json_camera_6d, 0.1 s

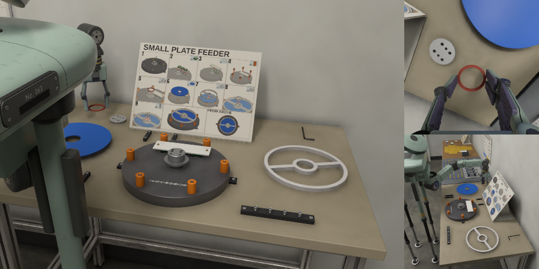R -380 -111 1371, -4 89 46, -94 12 -32, 59. Base. Camera 589, 4 -89 -45
{"arm": {"position": [-0.380, -0.111, 1.371], "rotation": [0.342, 0.443, -0.829, -0.939, 0.121, -0.322], "gripper": 0.059}, "base": [0.000, 0.000, 0.000]}

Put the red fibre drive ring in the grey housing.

{"arm": {"position": [-0.346, -0.122, 1.321], "rotation": [0.341, 0.439, -0.832, -0.939, 0.120, -0.321], "gripper": 0.053}, "base": [0.000, 0.000, 0.000]}
